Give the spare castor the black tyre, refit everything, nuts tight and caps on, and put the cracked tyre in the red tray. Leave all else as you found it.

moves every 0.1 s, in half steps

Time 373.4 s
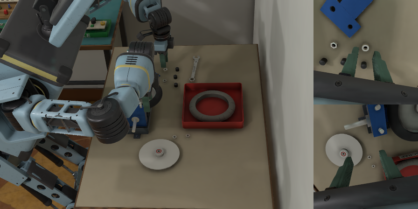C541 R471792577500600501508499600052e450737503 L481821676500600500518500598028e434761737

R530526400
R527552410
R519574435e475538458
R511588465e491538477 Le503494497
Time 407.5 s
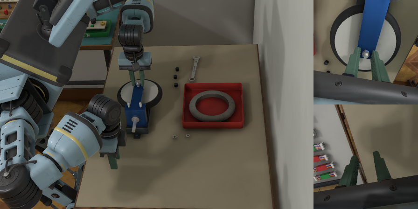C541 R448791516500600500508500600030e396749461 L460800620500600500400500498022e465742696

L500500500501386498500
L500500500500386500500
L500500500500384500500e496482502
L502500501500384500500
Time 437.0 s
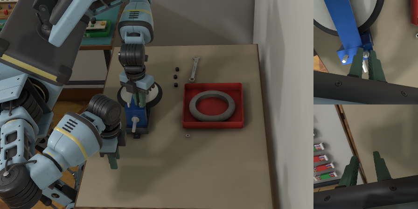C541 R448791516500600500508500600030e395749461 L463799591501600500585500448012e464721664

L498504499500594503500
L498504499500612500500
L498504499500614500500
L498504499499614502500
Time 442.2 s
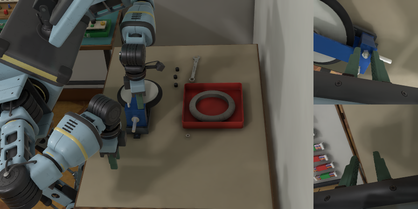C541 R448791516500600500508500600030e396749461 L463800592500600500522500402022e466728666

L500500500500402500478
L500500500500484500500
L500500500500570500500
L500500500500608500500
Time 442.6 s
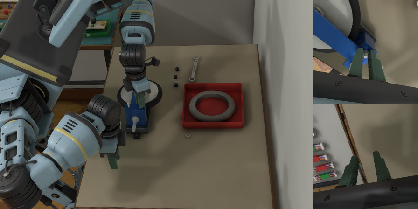C541 R448791516500600500508500600030e396749461 L463800592500600500536500407012e466727666

L500500500500618500500
L500500500500616500500e507522501
L498500499500616500500
L498500499500616500500
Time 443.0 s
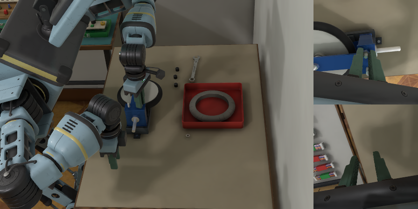C541 R448791516500600500508500600030e396749461 L463800592500600500451500413012e468732667

L498500499500618500500
L498500499500618500500e504516501
L498500499500616500500
L498500499500616500500
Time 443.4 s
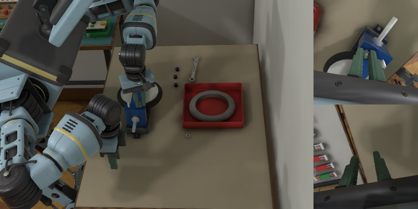C541 R448791516500600500508500600030e395749461 L463800592500600500401500484012e469736668

L498500499500618500500
L498500499500618500500e503514500
L498500499502616501500
L498500499502616501500
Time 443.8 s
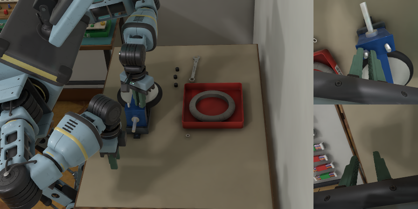C541 R448791516500600500508500600030e395749461 L463800592500600501425500566012e470740668

L498500499500618500500
L498500499499618502500e502512501
L498500499500616500500
L498500499500616500500
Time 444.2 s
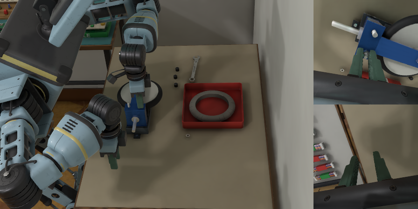C541 R448791516500600500508500600030e395749461 L463800592500600500505500600012e470743668

L498500499500616500500
L498500499500616500500
L498500499502616501500e501508498
L498500499502618501500
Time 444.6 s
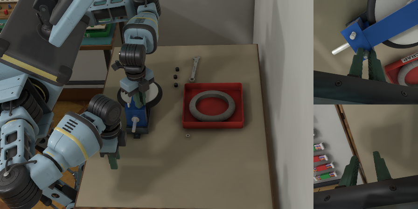C541 R448791516500600500508500600030e396749461 L463800592500600500580500560012e471746668

L498500499500610500500
L498500499500568500500
L498500499500524500500
hold
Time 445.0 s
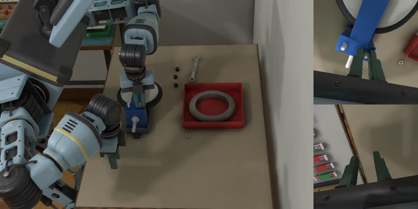C541 R448791516500600500508500600030e396750461 L463800592500600500599500511012e471748668

hold
L498500499500450500510e498488499
L498500499500402500500
L498500499500386500500
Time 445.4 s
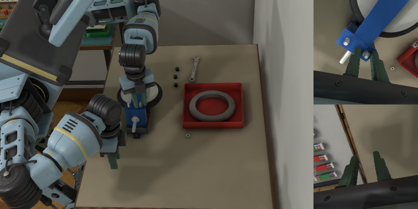C541 R448791516500600500508500600030e395749461 L463800592500600500589500546022e471746668

L502500501500386500500
L502500501500384500500e499488502
L502500501500384500500
L500500500500384500500
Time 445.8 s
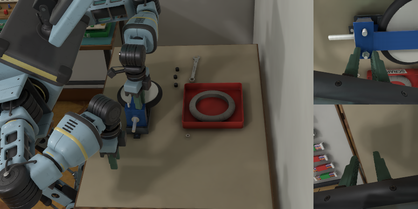C541 R448791516500600500508500600030e395749461 L463800592500600501523499597022e470744668

L500500500500386500500e499486502
L500500500500386500500
L500500500498384499500
L500500500498386499500e496480502
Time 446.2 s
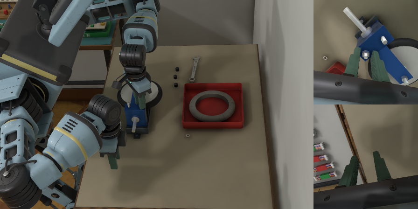C541 R448791516500600500508500600030e395749461 L463800592500600501440500580022e470742668

L500500500500386500500
L500500500500384500500
L500498500500386500500
L500500500500386500500
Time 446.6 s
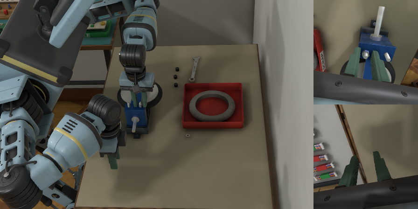C541 R448791516500600500508500600030e396750461 L463800592500600501400500505022e469738667

L500500500500386500500e496480499
L500500500500386500500
L500500500498384499500
L502502501500384500500e494480498
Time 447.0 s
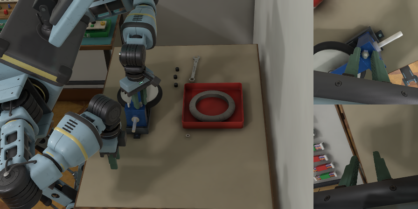C541 R448791516500600500508500600030e396749461 L463800592500600500431500427022e468734667

L502500501500384500500
L500500500500386500500
L498500499500386500500e491472495
L500500500500386500500
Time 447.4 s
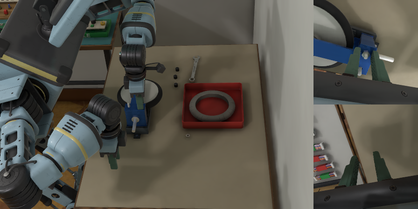C541 R448791516500600500508500600030e395749461 L463800592500600500512500401022e467729666

L500498500500400500478
L500500500500480500500
L500500500500570500500
L500500500500608500500
